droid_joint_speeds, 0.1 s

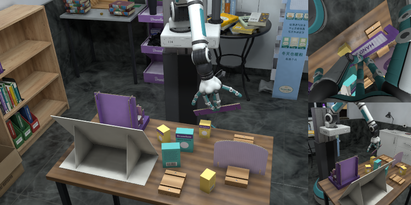R joints -17 38 105 30 31 -5, 578 228 182, 7 29 -95, 100 -6 6, 7, tips 0 2 142, 110 -36 130, 7 14 151, -7 15 151, -112 -36 129. Torso joints 761. Base. Camera 1863 260 1035, -81 -21 -54, -21 98 -6

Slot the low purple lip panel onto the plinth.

[0.55, -0.37, 0.64, 0.67, -0.21, -1.24, 1.00, 0.000, 0.000, 0.000, 0.000, 0.000, 0.000, 0.000, 0.000, 0.000, 0.000, 0.000, 0.000, 0.000, 0.000, 0.000, 0.000, 0.000, 0.000, 0.00]
